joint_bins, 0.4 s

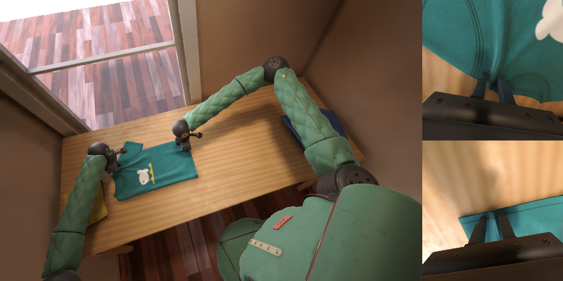R joints 92 35 -113 107 -95 69 10, 720 -97 15, 0 0 -100, -88 47 0, 29. L joints 77 39 -89 82 80 -81 -74, 895 240 14, 0 0 -100, -88 47 0, 24. Torso joints 660. Base. Camera 284 154 1001, 33 -34 -88, -72 -69 0

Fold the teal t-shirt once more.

128 128 128 130 127 128 130 38 128 130 128 130 128 128 129 41 128 128 128 128
